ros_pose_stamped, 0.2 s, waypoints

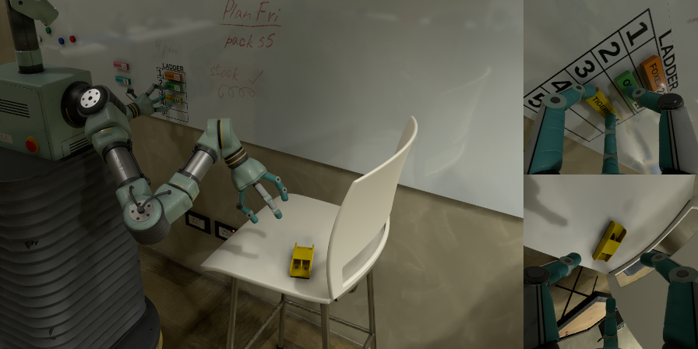R 127 -675 861, 11 -56 -82, 25 -79 57, 95, tips 0 -56 146, 48 28 146, -48 28 146. L 712 95 893, 94 -30 15, -16 1 99, 50, tips 0 33 146, 29 -16 147, -28 -17 147. Base. Camera -887 -1164 1521, 80 41 -44, 46 -89 0
right_pose: {position: {x: 0.1267, y: -0.6754, z: 0.8607}, orientation: {x: 0.945, y: 0.137, z: 0.015, w: 0.297}}
right_gripper: {position: 0.0953}
right_thumb: {thumb_x: 0.0000, thumb_y: -0.0557, thumb_z: 0.1463}
right_index: {index_x: 0.0480, index_y: 0.0278, index_z: 0.1463}
right_middle: {middle_x: -0.0482, middle_y: 0.0281, middle_z: 0.1464}
left_pose: {position: {x: 0.7123, y: 0.0952, z: 0.8929}, orientation: {x: 0.533, y: 0.374, z: 0.458, w: 0.605}}
left_gripper: {position: 0.0499}
left_thumb: {thumb_x: 0.0000, thumb_y: 0.0329, thumb_z: 0.1463}
left_index: {index_x: 0.0291, index_y: -0.0163, index_z: 0.1467}
left_middle: {middle_x: -0.0278, middle_y: -0.0170, middle_z: 0.1468}
base: {forward: 0.0000, left: 0.0000, turn_left: 0.000}

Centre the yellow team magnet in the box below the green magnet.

right_pose: {position: {x: 0.1269, y: -0.6755, z: 0.8605}, orientation: {x: 0.945, y: 0.137, z: 0.015, w: 0.297}}
right_gripper: {position: 0.0954}
right_thumb: {thumb_x: 0.0000, thumb_y: -0.0555, thumb_z: 0.1463}
right_index: {index_x: 0.0484, index_y: 0.0279, index_z: 0.1463}
right_middle: {middle_x: -0.0476, middle_y: 0.0283, middle_z: 0.1467}
left_pose: {position: {x: 0.7114, y: 0.0925, z: 0.8929}, orientation: {x: 0.532, y: 0.377, z: 0.455, w: 0.606}}
left_gripper: {position: 0.0497}
left_thumb: {thumb_x: 0.0000, thumb_y: 0.0330, thumb_z: 0.1463}
left_index: {index_x: 0.0256, index_y: -0.0160, index_z: 0.1456}
left_middle: {middle_x: -0.0293, middle_y: -0.0181, middle_z: 0.1473}
base: {forward: 0.0008, left: 0.0006, turn_left: 0.000}
